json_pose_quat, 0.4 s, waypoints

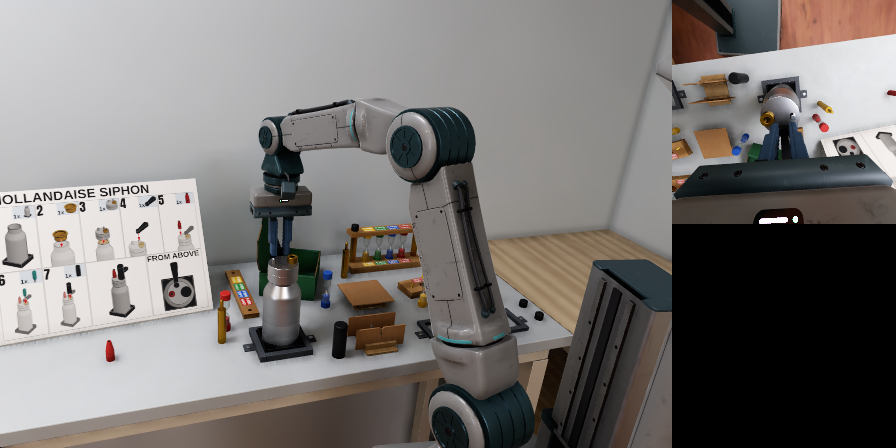R 301 -437 212, -1 5 -100, 99 14 0, 13. Base. Camera 406 579 689, -19 -91 -38, -98 18 7
{"arm": {"position": [0.301, -0.437, 0.212], "rotation": [0.019, -0.656, -0.754, -0.017], "gripper": 0.013}, "base": [0.000, 0.000, 0.000]}

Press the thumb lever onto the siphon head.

{"arm": {"position": [0.301, -0.441, 0.217], "rotation": [0.020, -0.656, -0.754, -0.018], "gripper": 0.007}}
